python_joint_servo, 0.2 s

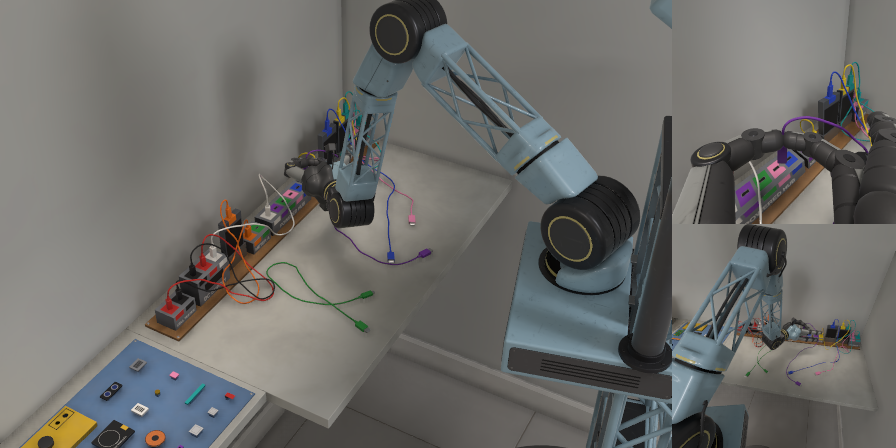R joints 28 56 8 117 29 -78 93, 734 -409 984, 62 -77 -15, -78 -59 -21, 0, tips 0 -12 159, 30 112 167, 0 7 161, -30 111 167. Torso joints 591. Base. Camera 116 1435 2290, 22 -76 -61, -96 -27 -2
arm.servo_j([0.495, 0.979, 0.142, 2.040, 0.502, -1.364, 1.621])
arm.gripper.move(0.000)
arm.move_thumb(0.000, -0.012, 0.159)
arm.move_index(0.030, 0.112, 0.167)
arm.move_middle(0.000, 0.007, 0.161)
arm.move_ring(-0.030, 0.111, 0.167)
torso.move(0.591)
base.move(0.000, 0.000, 0.000)

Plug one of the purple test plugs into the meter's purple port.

arm.servo_j([0.493, 1.100, 0.002, 1.973, 0.194, -1.512, 1.644])
arm.move_thumb(0.000, -0.002, 0.152)
arm.move_index(0.030, 0.111, 0.167)
arm.move_middle(0.000, -0.010, 0.150)
arm.move_ring(-0.030, 0.111, 0.168)
